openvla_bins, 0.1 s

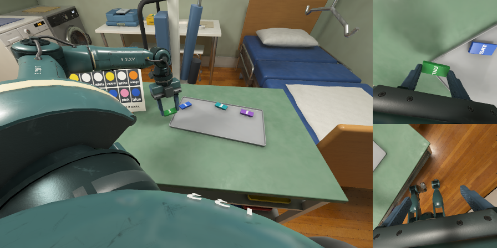R 372 78 139, 0 68 73, 71 52 -48, 110. L -70 -59 642, 10 80 59, 89 -34 31, 57. Base. Head 45 47. Camera 500, 0 -68 -73

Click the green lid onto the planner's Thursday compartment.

128 128 128 128 128 128 255 110 130 126 128 143 144 109 128 128 128 128 128
